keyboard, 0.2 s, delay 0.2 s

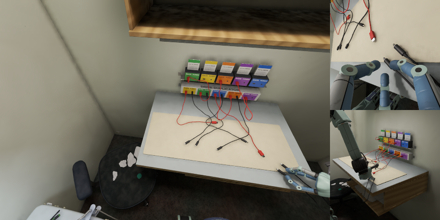R 595 691 186, -51 65 57, 43 76 -48, 22, tips 0 -19 146, 16 10 146, -17 9 146. Base. Head 8 50. Camera 1554, 0 77 64, 100 0 0

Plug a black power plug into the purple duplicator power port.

> a1 f7 w2
